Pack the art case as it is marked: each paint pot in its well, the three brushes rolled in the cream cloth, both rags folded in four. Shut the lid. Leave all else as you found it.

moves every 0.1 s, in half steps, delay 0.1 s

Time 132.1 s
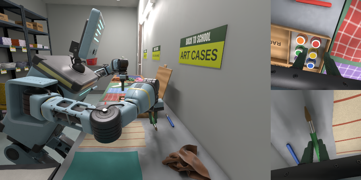C513 R523589427513597518401514494015e476554354 L476569534500600500494500600045e432536593

R416498480
R418498481
R421500481
R435506484
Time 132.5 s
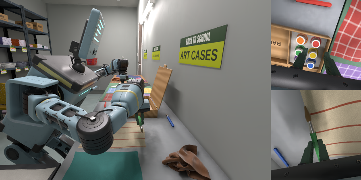C513 R505588422513598518401514494015e470556344 L476569534500600500494500600045e432536593

R448516488e480504472
R470526493
R489530497
R497528500500500500500
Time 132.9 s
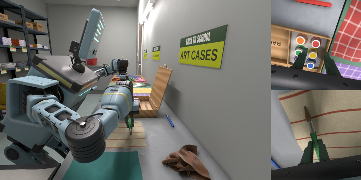C513 R494591419513598518401514494015e466557338 L476569534500600500494500600045e432536593

R500518500
R500508500
hold
hold
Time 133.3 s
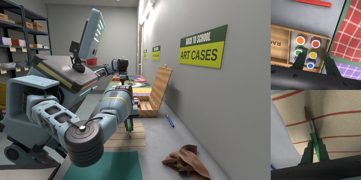C513 R493596419512598518401514494015e465560337 L476569534500600500494500600045e432536593

hold
R500502500
R500504500
R501506499
R501508499
R500510500
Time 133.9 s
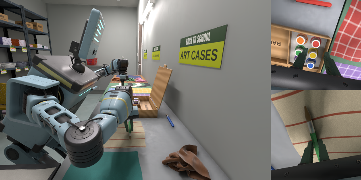C513 R494596419513598518401514494015e465560337 L476569534500600500494500600045e432536593

R500510500
R500508500
R500508500
R500500500
